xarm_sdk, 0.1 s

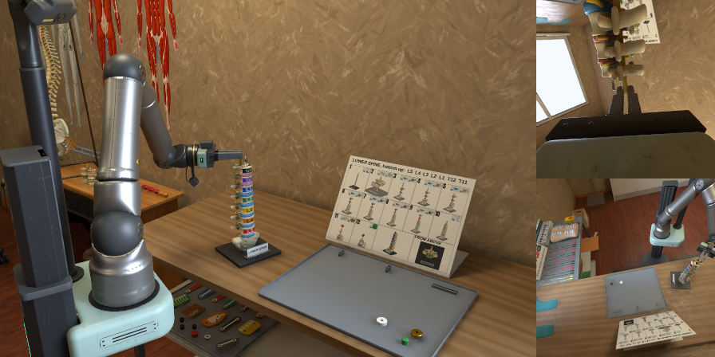R 477 223 325, 86 -51 2, 51 86 -2, 7. Base. Camera -198 -1058 754, 49 81 -33, 85 -52 -1
arm.set_servo_cartesian([477.3, 222.6, 325.0, -49.1, 88.6, -79.8])
arm.set_gripper_position(53)
base.move(0.0, 0.0, 0.0)

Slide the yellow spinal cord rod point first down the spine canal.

arm.set_servo_cartesian([477.3, 222.6, 312.4, -54.1, 88.7, -84.7])
arm.set_gripper_position(0)
base.move(0.1, -0.1, 0.0)
